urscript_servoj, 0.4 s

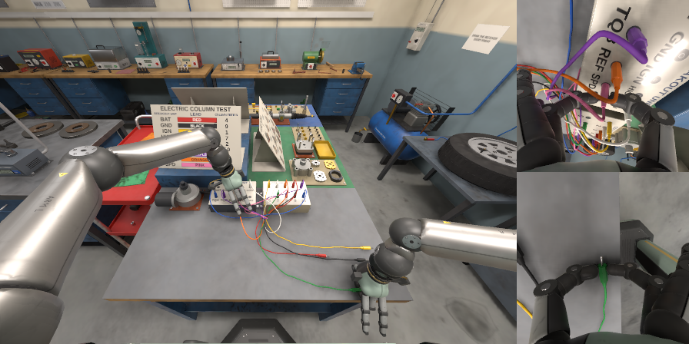R joints 83 74 -121 132 -65 -22 -34, 272 -334 1, -9 0 -100, -100 4 9, 10, tips 0 -15 128, 23 102 129, 0 13 130, -23 100 131. L joints 85 24 -98 74 -66 8 -24, 613 74 80, 1 -28 -96, 97 25 -6, 11, tips 0 17 128, 23 -97 134, 0 -12 130, -23 -94 136. Torso joints 855. Base. Head 0 44. Camera 138 -1 685, 72 0 -70, 0 -100 0
servoj([1.4542, 1.2857, -2.1149, 2.3018, -1.1316, -0.3812, -0.5988]) # right
rq_move(236) # right
set_thumb([0.000, -0.015, 0.128]) # right
set_index([0.023, 0.102, 0.129]) # right
set_middle([0.000, 0.013, 0.130]) # right
set_ring([-0.023, 0.100, 0.131]) # right
servoj([1.4792, 0.4191, -1.7081, 1.2895, -1.1500, 0.1429, -0.4240]) # left
rq_move(232) # left
set_thumb([0.000, 0.017, 0.128]) # left
set_index([0.023, -0.097, 0.134]) # left
set_middle([0.000, -0.012, 0.130]) # left
set_ring([-0.023, -0.094, 0.136]) # left
set_torso([0.855])
set_base([0.000, 0.000, 0.0000])
set_head([-0.0010, 0.7682])

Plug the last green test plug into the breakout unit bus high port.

servoj([1.4552, 1.2849, -2.1140, 2.3010, -1.1340, -0.3762, -0.5976]) # right
rq_move(255) # right
set_thumb([0.000, -0.003, 0.122]) # right
set_index([0.023, 0.096, 0.134]) # right
set_middle([0.000, -0.007, 0.118]) # right
set_ring([-0.023, 0.098, 0.132]) # right
servoj([1.4887, 0.3862, -1.7008, 1.2695, -1.1623, 0.1472, -0.4098]) # left
rq_move(209) # left
set_thumb([0.000, 0.021, 0.129]) # left
set_index([0.023, -0.103, 0.129]) # left
set_middle([0.000, -0.019, 0.131]) # left
set_ring([-0.023, -0.103, 0.129]) # left
set_head([-0.0029, 0.7686])
